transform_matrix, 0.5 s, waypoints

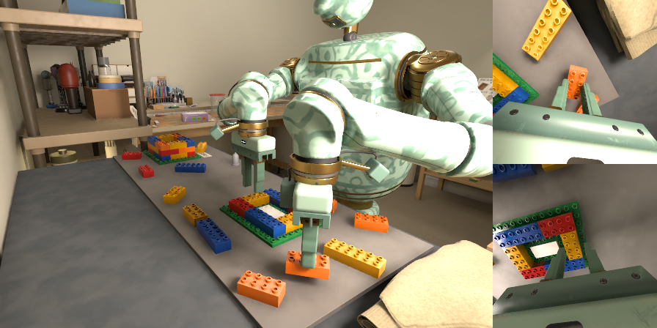R 492 64 65, -1 0 -100, 1 -100 0, 35. L 574 331 60, 0 1 -100, 74 68 1, 24. Base. Camera 868 601 323, -53 -79 -30, -83 55 0
right matrix: 1.000 0.009 -0.012 0.492 0.009 -1.000 0.004 0.064 -0.012 -0.004 -1.000 0.065; gripper: 0.035
left matrix: -0.677 0.736 0.002 0.574 0.736 0.677 0.006 0.331 0.003 0.006 -1.000 0.060; gripper: 0.024
base: 0.000 0.000 0.000

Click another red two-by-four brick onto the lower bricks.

right matrix: 0.855 -0.518 -0.015 0.548 -0.518 -0.855 0.011 -0.063 -0.018 -0.002 -1.000 0.081; gripper: 0.047
left matrix: -0.862 0.506 0.000 0.531 0.506 0.862 0.002 0.283 0.001 0.002 -1.000 0.094; gripper: 0.000
